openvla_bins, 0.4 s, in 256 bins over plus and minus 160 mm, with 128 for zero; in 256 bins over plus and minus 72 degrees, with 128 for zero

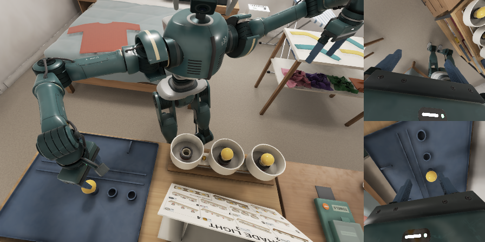R -282 167 546, -6 58 81, -17 80 -58, 68. L 508 -239 628, -7 58 81, -89 33 -32, 110. Base. Camera 736, 7 -58 -81

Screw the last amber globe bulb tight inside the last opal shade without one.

93 154 151 128 126 125 157 128 128 128 128 128 128 255 128 128 128
